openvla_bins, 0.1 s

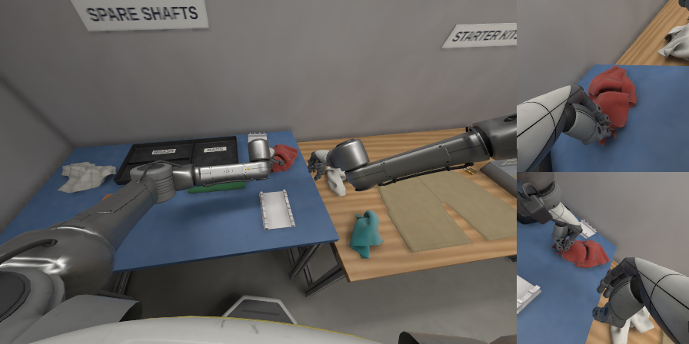R 231 7 712, 0 66 75, -12 -74 66, 26, tips 15 30 134, 25 72 135, 7 72 135, -12 72 132. L 50 -21 835, 1 64 77, -29 74 -61, 0, tips 17 -42 135, 25 -55 136, 8 -54 135, -11 -52 132. Base. Head 5 48. Camera 629, 0 -67 -75

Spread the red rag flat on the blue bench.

128 128 128 128 128 128 65 128 128 128 128 128 128 128 128 128 128 128 128 128 126 126 128 128 128 1 128 129 128 128 128 128 128 128 128 128 128 128 128 128 128 128 128
